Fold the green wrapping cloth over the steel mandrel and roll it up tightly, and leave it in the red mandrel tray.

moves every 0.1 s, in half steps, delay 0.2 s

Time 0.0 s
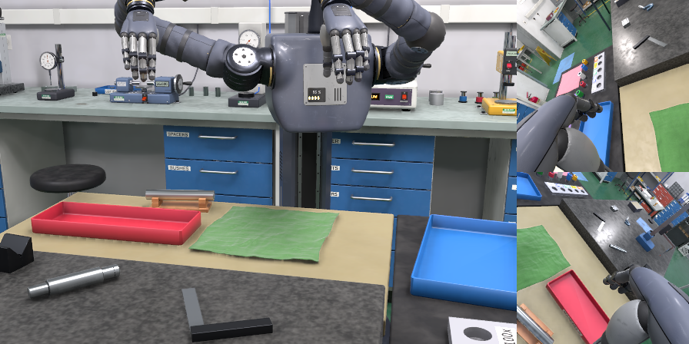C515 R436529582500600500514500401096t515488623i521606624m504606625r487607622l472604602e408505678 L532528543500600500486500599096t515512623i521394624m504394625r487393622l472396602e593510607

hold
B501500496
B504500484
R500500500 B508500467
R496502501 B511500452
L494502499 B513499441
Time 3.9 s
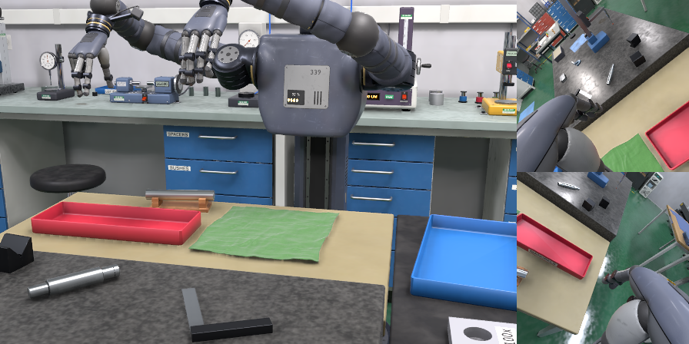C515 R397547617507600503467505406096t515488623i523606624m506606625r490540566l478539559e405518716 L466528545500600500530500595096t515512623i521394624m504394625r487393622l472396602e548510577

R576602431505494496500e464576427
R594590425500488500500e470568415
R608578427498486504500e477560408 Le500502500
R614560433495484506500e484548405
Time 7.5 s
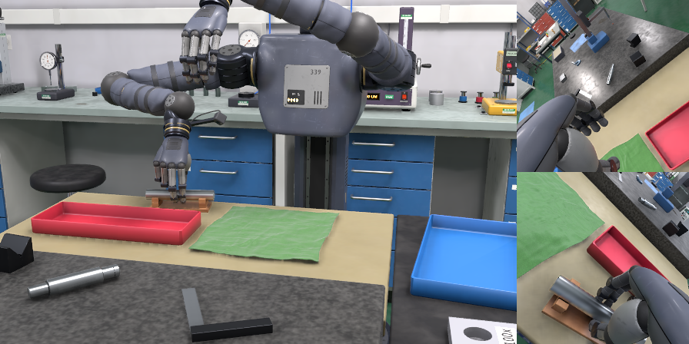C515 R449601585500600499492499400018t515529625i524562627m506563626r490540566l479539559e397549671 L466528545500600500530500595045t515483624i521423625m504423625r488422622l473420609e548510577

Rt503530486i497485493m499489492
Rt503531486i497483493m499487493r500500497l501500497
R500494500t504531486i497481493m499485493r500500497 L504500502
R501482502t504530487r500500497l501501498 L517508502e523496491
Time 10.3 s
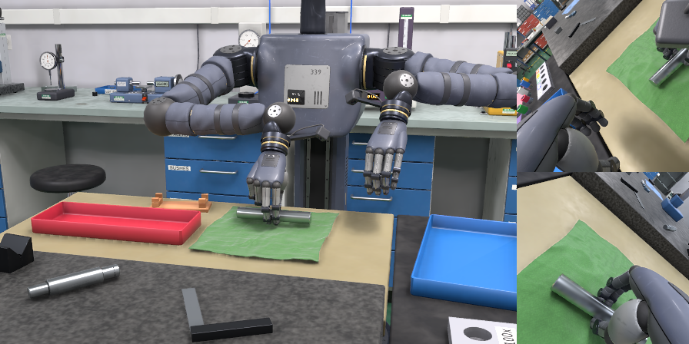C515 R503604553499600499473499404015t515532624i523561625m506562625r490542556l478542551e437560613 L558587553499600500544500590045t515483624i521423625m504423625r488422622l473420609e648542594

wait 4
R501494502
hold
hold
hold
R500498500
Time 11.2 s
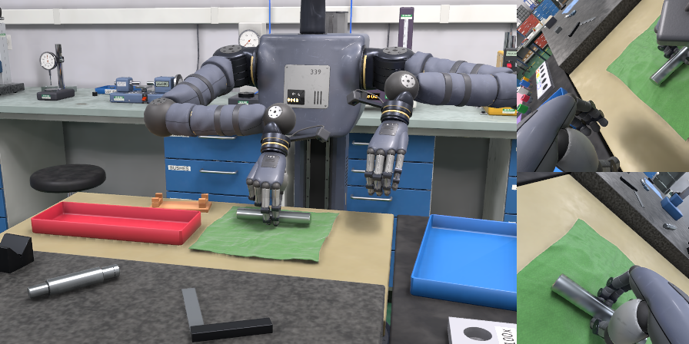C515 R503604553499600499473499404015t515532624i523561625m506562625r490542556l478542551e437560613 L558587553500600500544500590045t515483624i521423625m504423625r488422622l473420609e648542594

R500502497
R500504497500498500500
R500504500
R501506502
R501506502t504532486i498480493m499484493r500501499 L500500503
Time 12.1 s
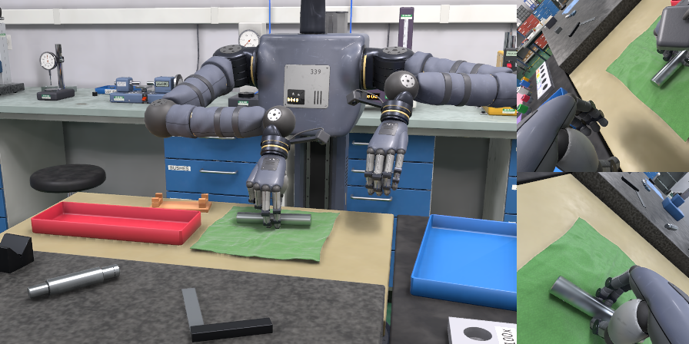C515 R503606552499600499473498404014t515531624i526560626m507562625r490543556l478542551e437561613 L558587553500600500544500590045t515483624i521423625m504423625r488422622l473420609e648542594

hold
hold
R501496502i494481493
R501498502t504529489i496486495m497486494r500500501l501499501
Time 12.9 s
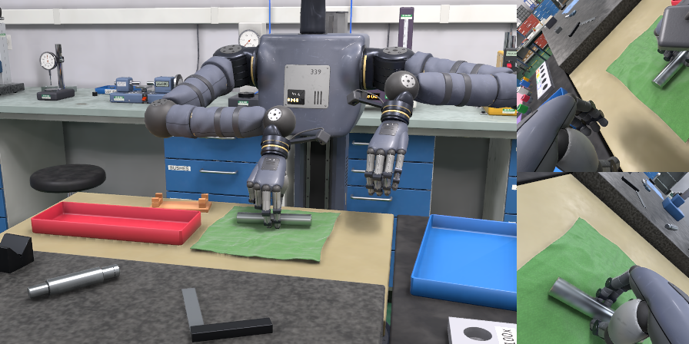C515 R503605553499600499474499404021t515530624i525564626m508566625r490540559l478541554e437561613 L558587553500600500544500590045t515483624i521423625m504423625r488422622l473420609e648542594

R492458513500498500500t500491500i499508500m499506500r500500504l501499503 L464514519500502500500
R483454525500494500500t500498500i499502500m499501500l500500501 L451520524
R467472549500490500500 L437524532500502500500
R454494569502486499500m500499500 L429526535500504500500
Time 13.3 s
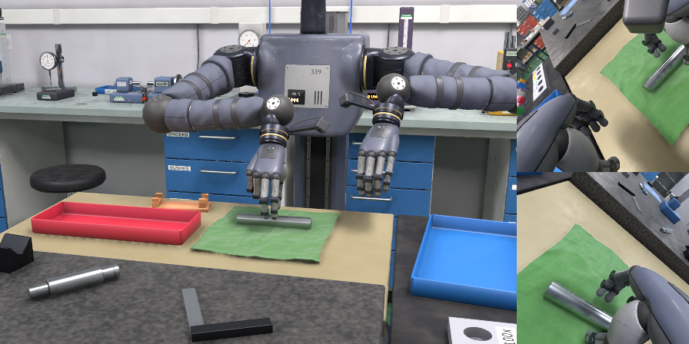C515 R502597555499600498476498403049t515515624i524579625m506578625r490540565l479539559e434557614 L551590557500600500544500590045t515483624i521423625m504423625r488422622l473420609e643545589

R448506581502482499500t500501500i500499500e425496563 L427528536
R448510581503482500500 L432530536499502498500
R455520571503484500500 L449538528497502500500
R464532556502488499500 L468548517e468528487
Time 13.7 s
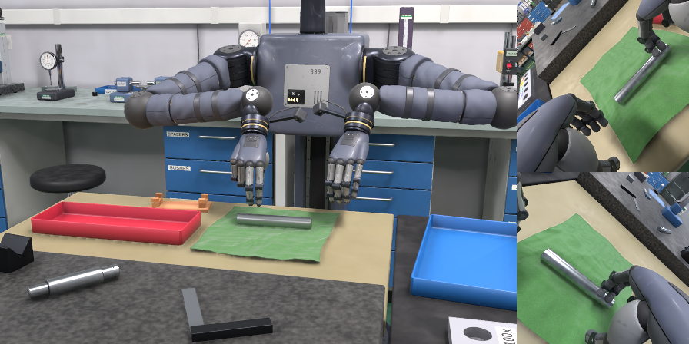C515 R491597571500600498487498401047t515516624i524578625m506578625r490540566l479539559e419557626 L536596564500600500546500589045t515483624i521423625m504423625r488422622l473420609e629552579

R481538531500492500500 L485544506
R494540512 L495534504
R501534502 L500526500
R502522499 L502520499
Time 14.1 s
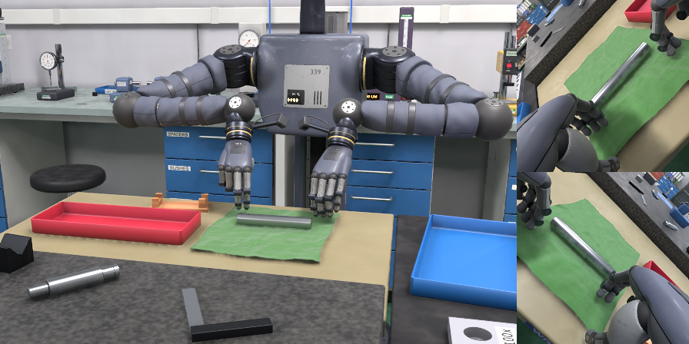C515 R486605579500600499494499400046t515516624i524577625m506578625r490540566l479539559e413560636 L531605567500600499547501588045t515483624i521423625m504423625r488422622l473420609e624558577

R500514500
Lt501501501
Rt501500501
L502512499
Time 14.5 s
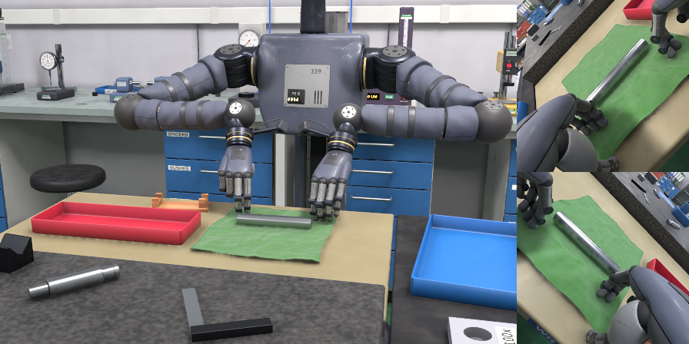C515 R487606579500600499494499400046t514516624i524577625m506577625r490540566l479539559e413561636 L531606567499600499547501588045t514483624i521423625m504423625r488422622l473420609e624558578

Rt501504501i500497501m500496501 Lt501497500i500504500m500503500r500504500l500503500
Rt501504500i500496500 L502510499t501496500i500505500m500504500r500505500l500504500
R499512498t501505500i500495500m500495500 L500508497m500504500r500505500l500504500
R498510497i500494500m500495500 L499506496t501496500i500505500m500504500r500505500l500504500
R499508496m500495500 Li500505500m500504500r500505500l500504500
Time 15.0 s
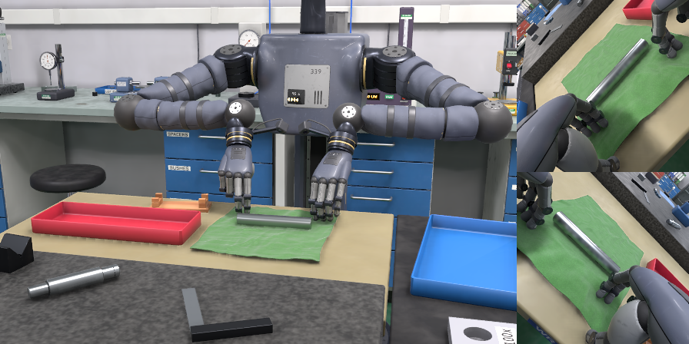C515 R487606579500600499494499400043t514516624i524575625m506575625r490540566l479539559e413561636 L531606567500600499547501588041t515482624i521425625m504426625r488426622l473423609e624558578

R498508494i500495500m500495500 L499506496t500495500i500505500m500504500r500505500l500504500
R499508496t500501500i500494500m500495500 L499506496t500495500i500506500m500504500r500505500l500505500
R499508496i500494500m500495500 L499506496t500495500i500506500m500504501r500505500l500505500
R498508494i499494500m500494500 L498506494t500495500i500507500m500504501r500505500l500505500
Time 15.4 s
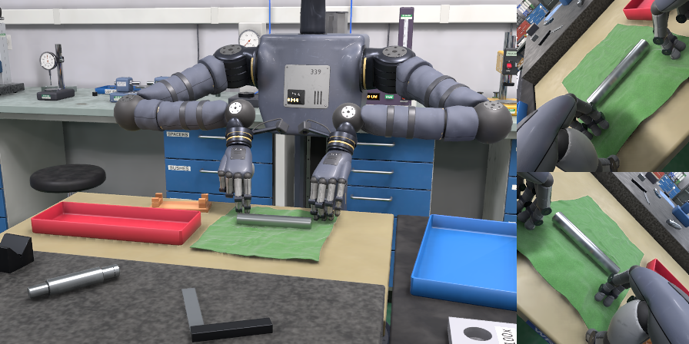C515 R487606578500600499494499400037t515517625i524569626m507570625r490540566l479539559e413561636 L531606566499600499547501588035t515480624i521428626m504431625r488433622l472428609e624558578

R498508494t500501500i499493500m500494500 Lt500495500i500507499m500505500r500505500l500505500
R499508496i500493500m500494500 L499506496t500495500i500508500m500506500r500505500l500505500
R499508496i500493500m500494500 L499506496t500494500m500506500r500505500l500505500
R499508496i500492500m500494500 L498506494t500494500i500506500m500506500r500505500l500505500
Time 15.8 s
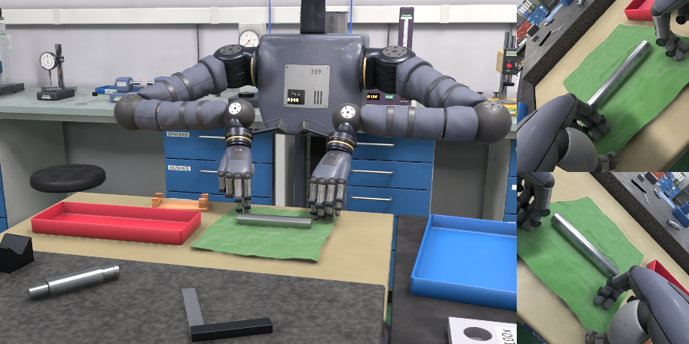C515 R487606577500600499494499400032t515516625i524562626m507563626r490540566l479539559e414561635 L531606565499600499547502588025t515476625i521435626m504437626r488439622l472435609e623558577

R499508496i500492499m500494499 L499506496t500494499i500508499m500506499r500505500l500506500
R498510497i500491499m500494500 L499506496t500494499i500508499m500506499r500506500l500506500
R499508498i499492498m500494500 L499506496t500494500i500507500m500505500r500506500l500506500
R499508496m500494500 L498506497i500506499m500504500r500506500l500506500
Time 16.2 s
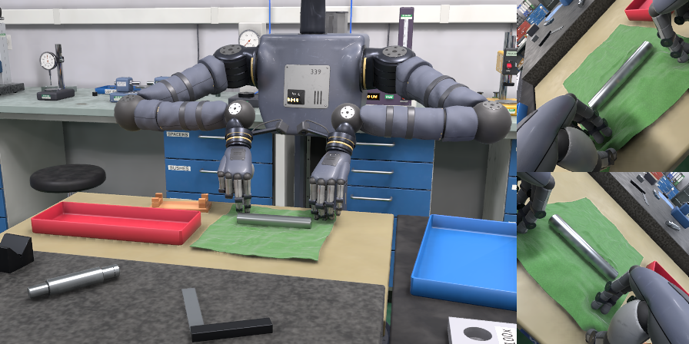C515 R486606576500600498494498400023t515516625i524554626m507556625r490540566l479539559e414561635 L530606564499600499547502588011t515469624i521442626m504445625r488445622l472442609e623558577

R499508496m500494500 L498506497t500496500i500507498m500505500r500505500l501506500
R499508496t501510499m499498499 Lt500494500i500506498m500505500
R498508494t501519497i499496498m499496497r500500498l500500498 L499506496t501493500
R498508494t502526495i497492497m499493496r500500497 L500506493t501492499
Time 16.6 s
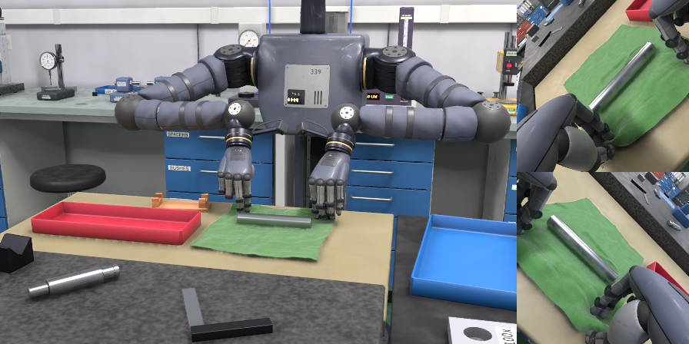C515 R487606575500600499494499400017t515515625i523547625m507548625r490540566l479539559e414561635 L530606564499600499547501588001t514466625i521450625m504450625r487452622l472449610e622558577

R498508491500502500500t502524494i497492497m499492496r500500497l501500497e500496497 L498506491t501490499
R498504491t502516496i498493497m499493497r500500497 Lt501489498
Rt502516495m499493497r500500497l501501498 L499508496t501491498i499500500
Rt502517495r500500497l501501498 Lt501485495i499505498m500504498
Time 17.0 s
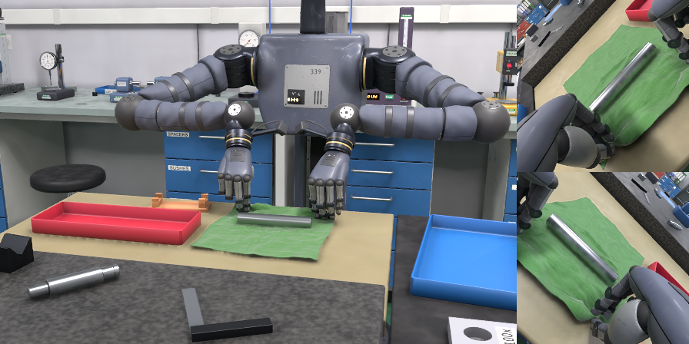C515 R486606574500600499493499400000t515531623i522544624m505543622r490540563l479539557e414560634 L529605563500600499547501588000t514464626i522450625m504452626r488453622l473451609e622558577

Rt502518495r500500497l500500498 Lt502477492i499509497m500506497
Rl500500498 Lt503472489i499512495m501508496
Rt501519494r500501498l500500498
Rl500501498
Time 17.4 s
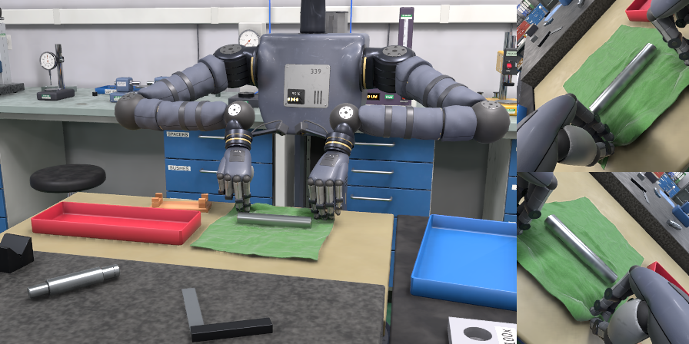C515 R486606574500600499493499400000t516532623i524544624m506543623r491540559l479540554e414560634 L529606563500600499547501588000t514462626i522450626m503452626r488453622l473451609e622558577

Rr499501498 L501506494i497512495
R498500494500502500500r499501499l500501499 L500502493502498499500
R498496491l500501499 L499498488
R497490490500504500500r500502499 L498496487500498500500
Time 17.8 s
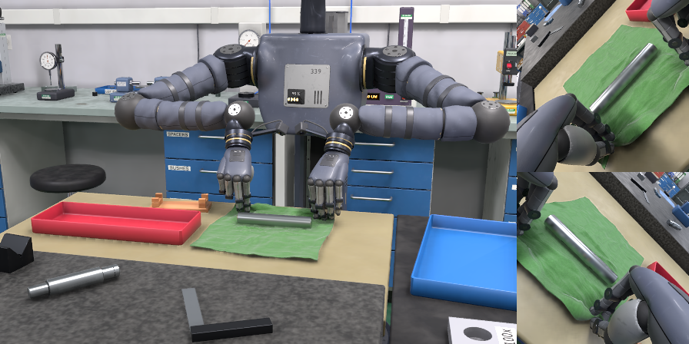C515 R486606574500600499493499400000t516532623i524544624m506543623r490541557l478541552e414560634 L529606562500600499547501589000t514462626i522450626m504452626r488453622l473451609e622558576

R497482490 L497488490500496500500
R496474485 L498476487
R492470479 L495468479
R489472471 L492470469
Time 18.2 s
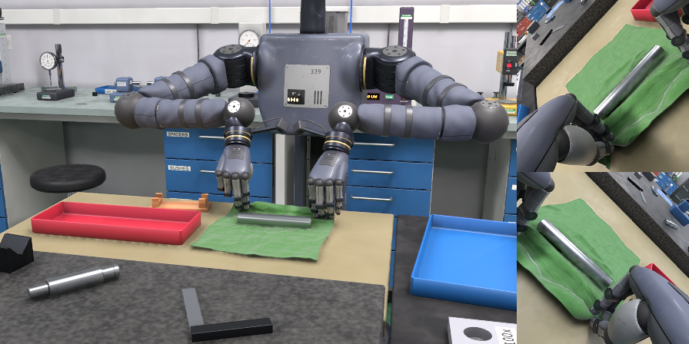C515 R485602571500600499491499400000t516532623i524544624m506543623r490543556l478542551e415558633 L528603559500600500545500590000t514462626i522450626m504452626r488453622l473451609e621557576

R488478467 L493474463
R489484471 L494480465e497480492
R492488479 L495486474
R494494489 L498492487
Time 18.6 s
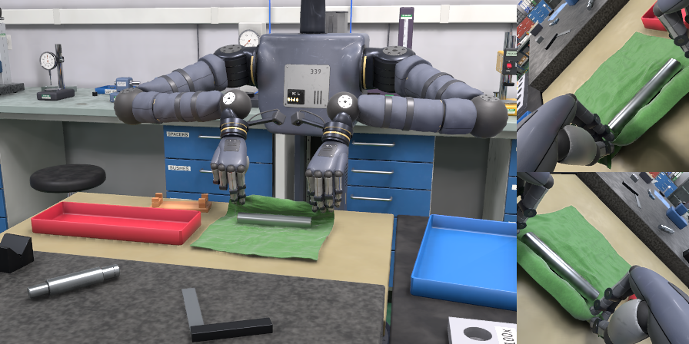C515 R483597565500600500491500400000t516532623i524545624m506543623r490543556l478542551e415555631 L527597552500600500545500589000t514462626i522450626m504452626r488453622l473451609e619553574

R498498497 L500498497
hold
hold
R496502488 L498502487
R491504474 L495504474
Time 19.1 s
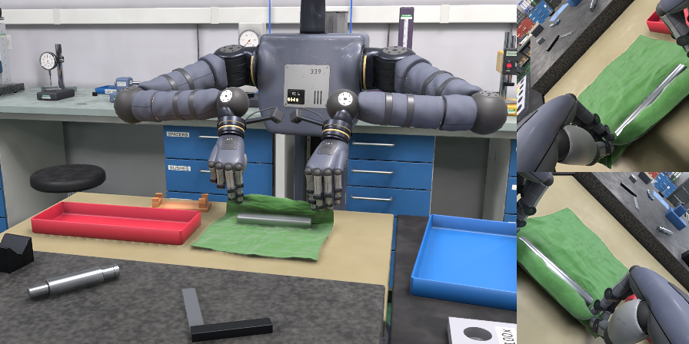C515 R483597563500600499491499400000t516533623i524545624m506543623r490543556l478542551e415555631 L526596551500600500545500589000t514462626i522450626m504452626r488453622l473451609e619552573

R488508464503502500500 L491508464501500502500
R487510460 L490512460
R489514461500500500500e507496490 L490516460
R489518466 L491518464
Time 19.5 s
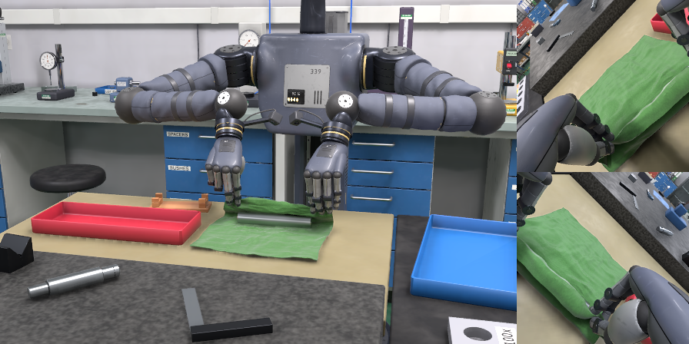C515 R481598558500600501490501401000t516533623i524545624m506543623r490543556l478542551e417555628 L525598545500600500545500590000t514462626i522450626m504452626r488453622l473451609e617553573

R490520470 L492522469
R491524474 L493524473
R492524479 L495524479
R494522485 L496522485
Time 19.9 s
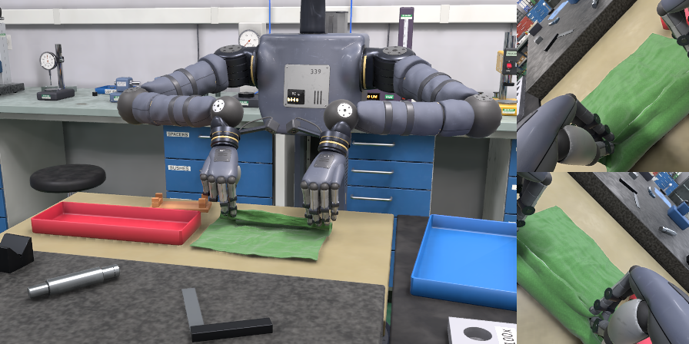C515 R479601550500600500490500400000t516533623i524545624m506543623r490543556l478542551e419556627 L523602537500600501545500589000t514462626i522450626m504452626r488453622l473451609e614555572

R495514494 L498514491
R499506498
hold
hold
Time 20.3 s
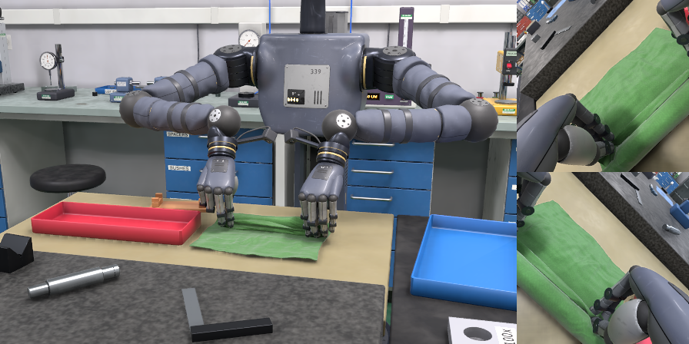C515 R478605547500600500490500400000t516533623i524545624m506543623r490543556l478542551e420557626 L522605535499600500545500589000t514462626i522450626m504452626r488453622l473451609e613556572

R496500495t501516495i497495498m499496498l500500501 L501502494t503476490i498510495m500506496r500498500l499499500
R496500491t500508498i499504500m500507500r500498503l501498502 L499500488t502489495i499500498m500497498r500492500l499495500
R494500489t499499501i501515502m500518502r500499505l500499504 L498500487t501505498i500489500m500487499r499484500l498486501
R493500488t499495501i500517501m501519502r500498506l500498505 L496500485499500498500t501511500i500487500m500485500r500487500l500485500
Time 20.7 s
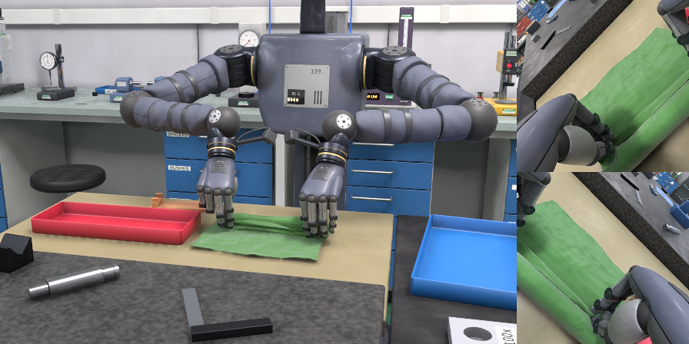C515 R478605546500600500490500400000t516533623i524546624m506545623r490542557l478541552e420557626 L522605534499600500545500590000t514461625i521447626m504450626r488451622l472449609e613556572

R492498479t499493501i500518500m500515501 L495498479t500514501i500488500m500487501r500492499
R490496470i500510500r500500502l500500502 L491496472t500508500i500494500m500494500r500494500l501494499
R491496467i500503500m500503500r500500502l501500502 L493496468t500502500i500499500r500496500e487490492
R491496472r500500502 L493494470
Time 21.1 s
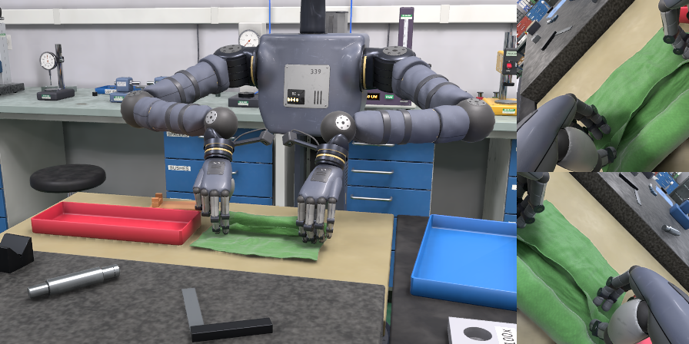C515 R476605542500600500490500400022t515529624i524566626m506565625r490541563l478539557e421557625 L521605529500600500544500590023t515472625i521434625m504434625r487437621l472434609e611556571

R494490482r500500502l501500502 L496484481l500499500
R494478492r500500502 L498472491
R492464496l500500501 L501456502494496502500
R488454497e492472499 L497448512488494504500
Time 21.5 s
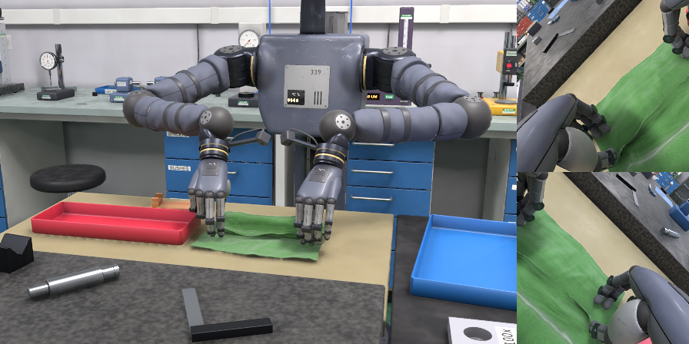C515 R474603538500600500490500400023t515528624i524565625m506566625r490541565l479539559e422556623 L520602524500600500545500590022t515472625i521435625m504434625r487434622l472432609e609553570

R478450497500496500500 L491464529482490506500
R465448496500494500500 L485484544476486508500
R450450497500490500500 L481498551473484507500
R442452498500488500500 L478500551473484507500
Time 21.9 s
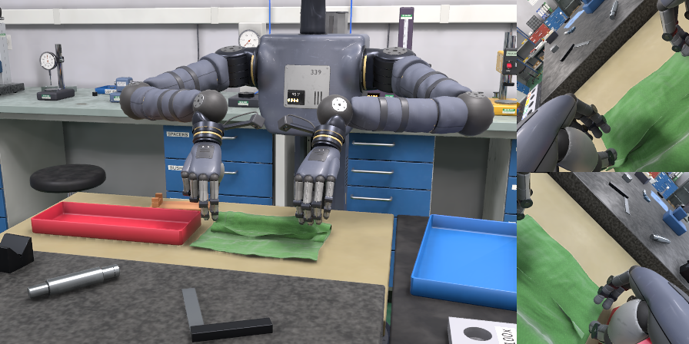C515 R469592537500600500493500400023t515528624i524565625m506566625r490541566l479539559e420550624 L518594529497599487537514592022t515472625i521435625m504434625r487434622l472432609e610553570

R440454500500488500500 L480502550473484507500e474522499
R442456498500488500500 L481502551474484509500
R447462499500490500500 L481502551474486509500
R456468501500492500500 L480504550474486509500
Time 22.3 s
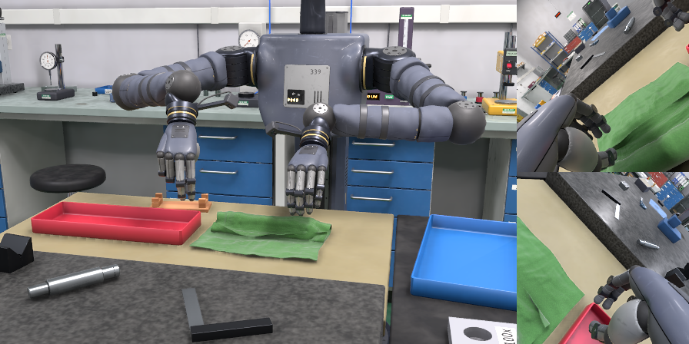C515 R457582536500600500502500400023t515528624i524565625m506566625r490541566l479539559e414545629 L514594540493594466525534591022t515472625i521435625m504434625r487434622l472432609e605558570

R468476501500494500500 L483502540478488507500
R480484500500496500500 L487502530484490505500
R490492500 L493502518491494502500
hold
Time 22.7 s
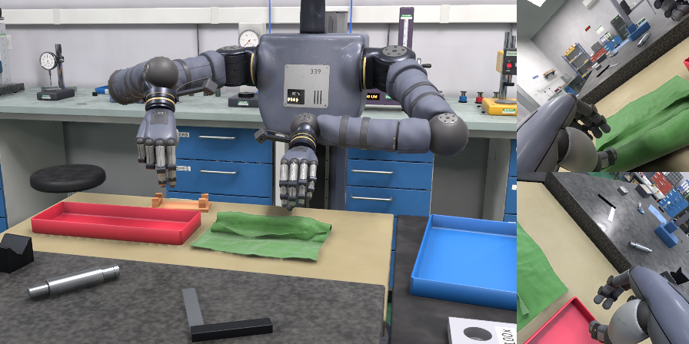C515 R449577536500600500507500400023t515528624i524565625m506566625r490541566l479539559e412543631 L510594548492587451514550586022t515472625i521435625m504434625r487434622l472432609e596565571

hold
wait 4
R502502499
hold
R500500500
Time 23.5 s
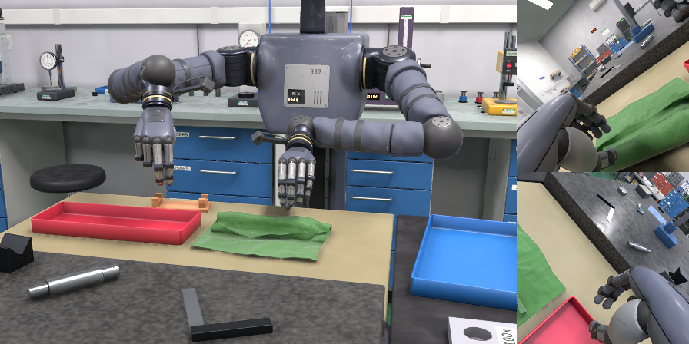C515 R449577536500600500507500400023t515528624i524565625m506566625r490541566l479539559e412543632 L510594549492586450514551585022t515472625i521435625m504434625r487434622l472432609e595565571

hold
Li500499500
Lt515494500i501487501m500495502r500499500
Lt539477492i502464498m500478505r499488502l499495500
Lt548458476i504440485m500446499r497458500l495482498
Lt533446461i505441473m500426479r497442490l491464491
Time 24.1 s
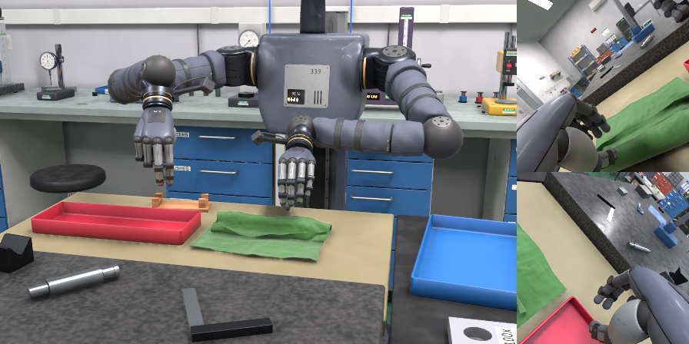C515 R449577536500600500507500400023t515528624i524565625m506566625r490541566l479539559e412543632 L510594549492586450514551585025t525468625i521426626m504431627r487433622l472432609e595565571

Lt501446457i503464478m500441473r497444478l490458482
Lt491466473i501486488l494469482
Lt493485487i501494493m501490490
Lt493495497r499492492l499492492
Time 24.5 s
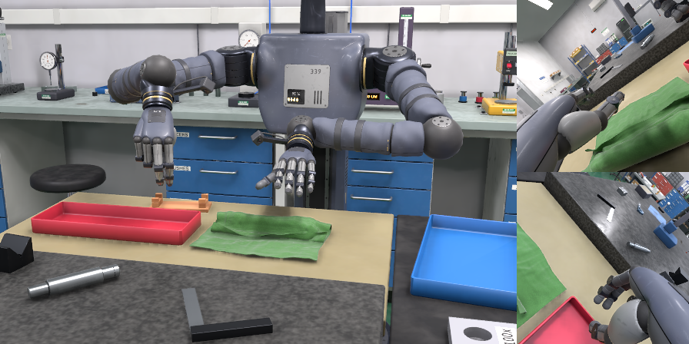C515 R449577536500600500507500400023t515528624i524565625m506566625r490541566l479539559e412543632 L510594549492586450514551585034t565405580i526361602m504352608r483367609l462389597e595565571

L500502500
L500516500i500499499e500502500
L501534502e502510503
L501560502500502500500e506524511
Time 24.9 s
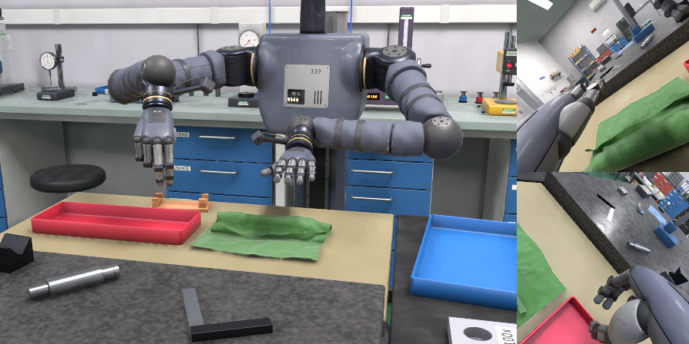C515 R449577536500600500507500400023t515528624i524565625m506566625r490541566l479539559e412543632 L510595548492586450514551585029t556396574i527357597m505347602r482356598l460378586e595566571

L501580504e506534515
L501582504500502500500e505534516
L500570503e501528514
L496548488e499516508
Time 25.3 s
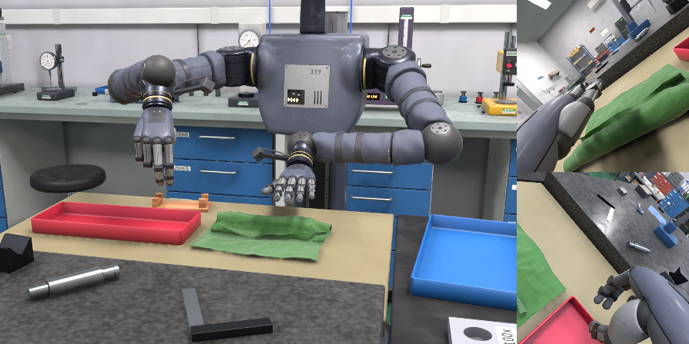C515 R449577536500600500507500400023t515528624i524565625m506566625r490541566l479539559e412543632 L510609549492586450515551585029t555396574i527357597m505347602r482356598l460378585e596572574

L491526472e497506502
L486510458e495494496
L485502449e492488493
L484500445e491488492
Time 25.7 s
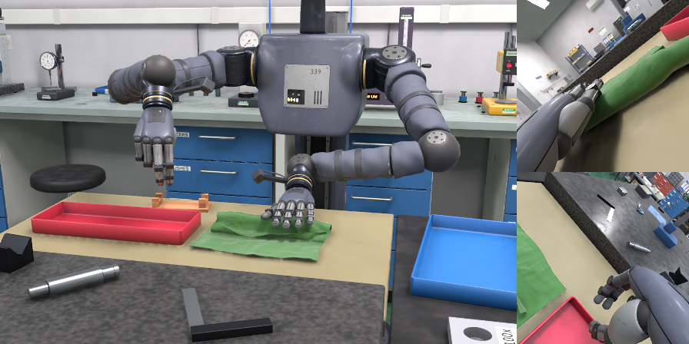C515 R449577536500600500507500400023t515528624i524565625m506566625r490541566l479539559e412543632 L509617545492586450515551585029t555396574i527357597m505347602r482356598l460378585e595573574

L484500445e490490493
L484502445500500500500t501500501e485490494
L484504445e484490495
L484504445e484492495
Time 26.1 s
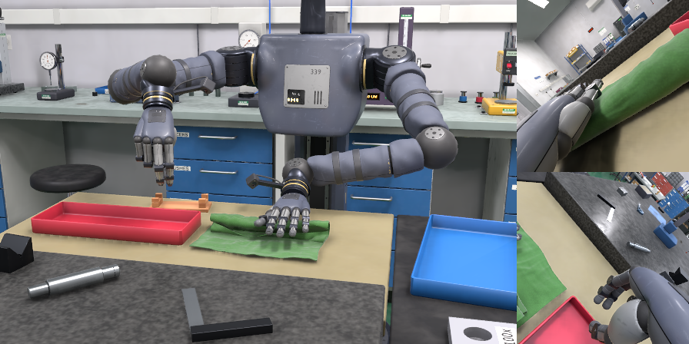C515 R449577537500600500507500400023t515528624i524565625m506566625r490541566l479539559e412543632 L505617533491586450515551585029t555396574i527357597m505347602r482356598l460378585e592571573

L484504445e479494495
L486504444t500500501e479494495
L483504443t498499501e478494497
L484504445t499500500e475494496
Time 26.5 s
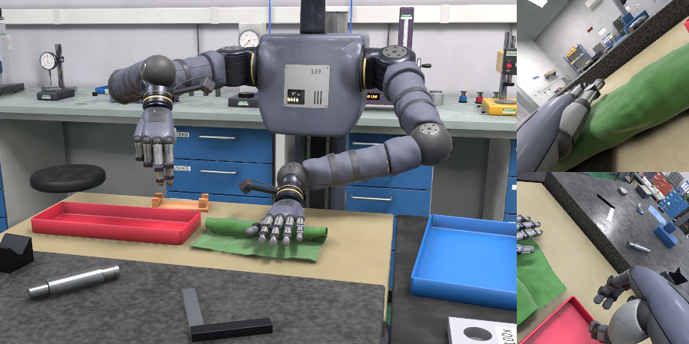C515 R449577537500600500507500400023t515528624i524565625m506566625r490541566l479539559e412543632 L501617522491586451515550585030t557397574i527357597m505347602r482356598l460378585e588569572

L484504445e473494497
L484504445e470496500
L482500446t498499500e468494501
L484496448t498499500e467492499
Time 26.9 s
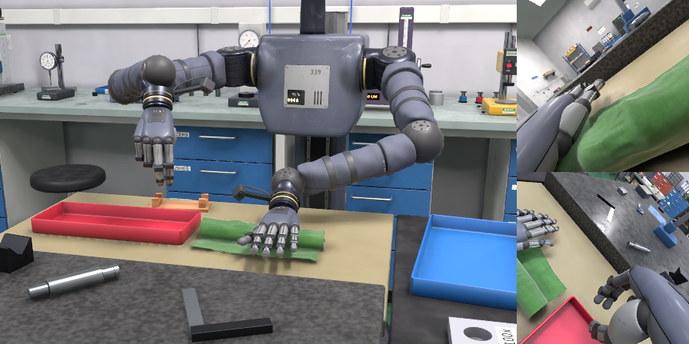C515 R449577536500600500507500400023t515528624i524565625m506566625r490541566l479539559e412543632 L498617510491587451515550585030t557397575i527357597m505347602r482356598l460378585e582567571

L484490452
L493474478t501500500
L504458512t501500500
L519466553
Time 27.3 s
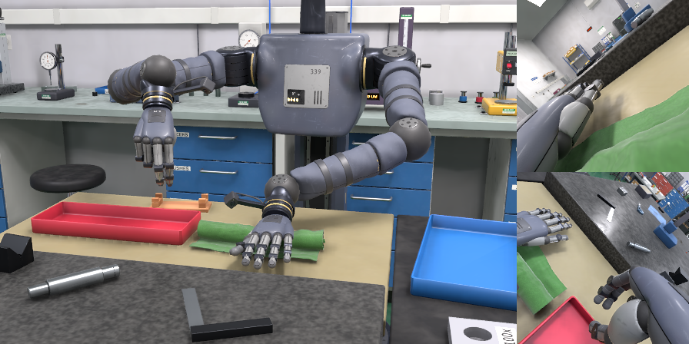C515 R449577536500600500507500400023t515528624i524565625m506566625r490541566l479539559e412543632 L495616499491586450515550585029t555396575i527357597m505347602r482356598l460378585e577565571

L528486584e552504499
L529500596t501500500e548506501
L527502590e540508503
L521502569t499500500e528508504
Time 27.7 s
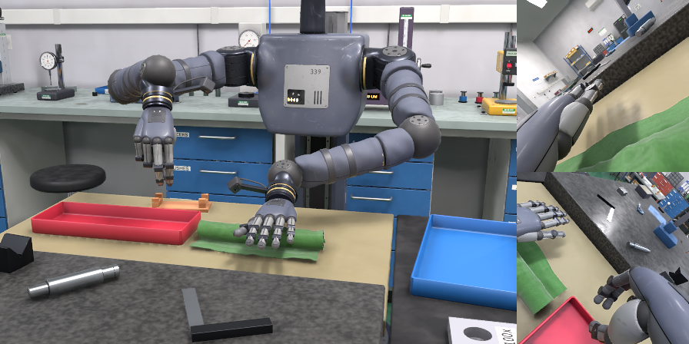C515 R449577536500600500507500400023t515528624i524565625m506566625r490541566l479539559e412543632 L499610512491586450515551585030t556396575i527357597m505347602r482356598l460378585e587565570

L515502546t497499500
L508502524
Lt499499500
Lt501500500
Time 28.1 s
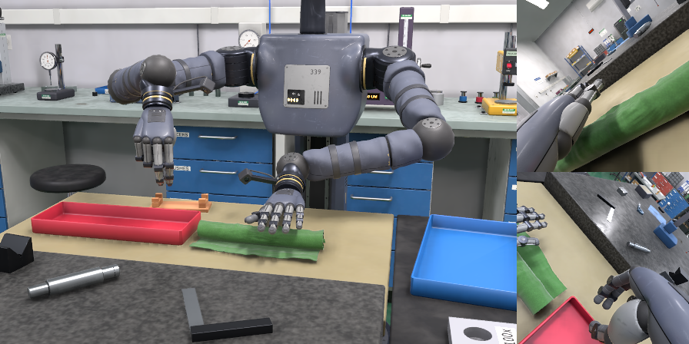C515 R449577536500600500507500400023t515528624i524565625m506566625r490541566l479539559e412543631 L503611525491586450515551585029t555396575i527357597m505347602r482356598l460378585e591567571

hold
L500500503t501500500
L504506515t502501500
L507514527500498500500t499500500
L508524531
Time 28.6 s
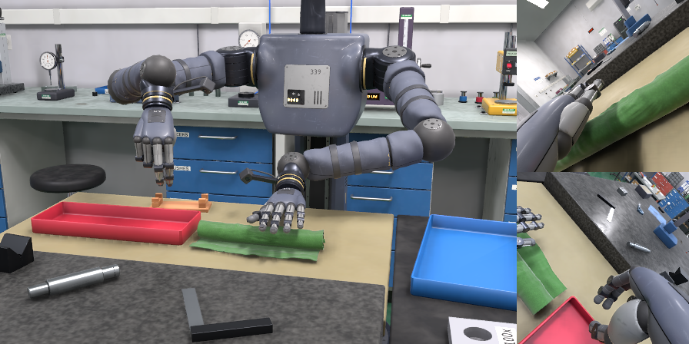C515 R449577536500600500507500400023t515528624i524565625m506566625r490541566l479539559e412543632 L503611525491586450515551585030t556396574i527357597m505347602r482356598l460378585e591567571

L506534525t499500500
L499528498
L491516472e486498498
L487506455e482488493
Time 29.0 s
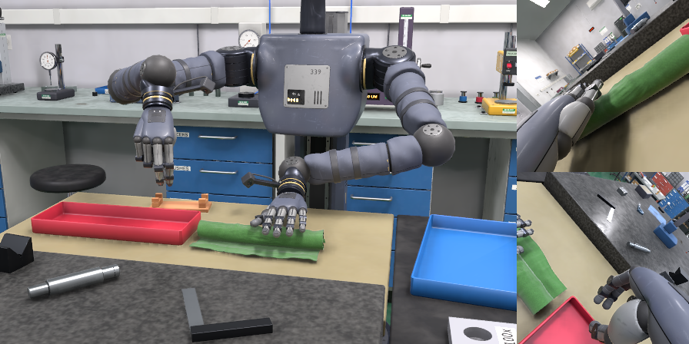C515 R449577536500600500507500400023t515528624i524565625m506566625r490541566l479539559e412543632 L504617531492586450514551585030t555396574i527357597m505347602r482356598l460378585e591571573

L485502449
L485502449
L485504446
L485504446
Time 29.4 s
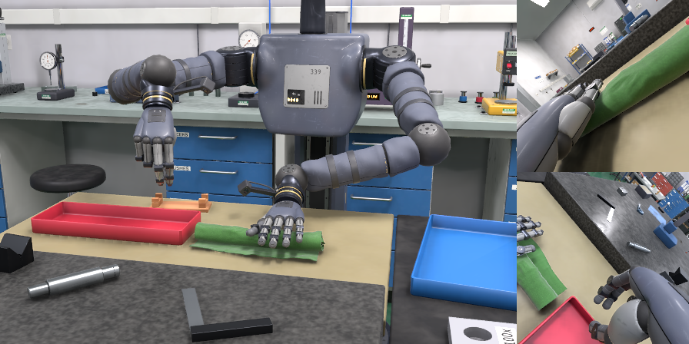C515 R449577537500600500507500400023t515528624i524565625m506566625r490541566l479539559e412543632 L501617521491586450514551585029t555396574i527357597m505347602r482356598l460378585e587569572

L485504446e472492496
L485506446t501500501e470490497
L485508446e467494499
L487508445e466496501
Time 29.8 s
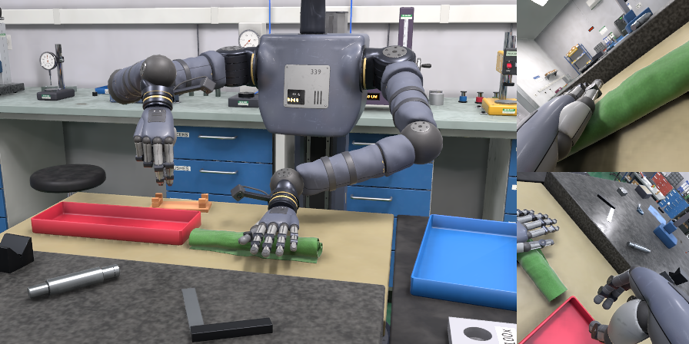C515 R449577537500600500507500400023t515528624i524565625m506566625r490541566l479539559e412543632 L498616510491586450514551585029t555396574i527357597m505347602r482356598l460378585e582567571

L487508445t501500500e464498502
L487508445t501500500e461498504
L486508448e456498505
L487510452t499500500
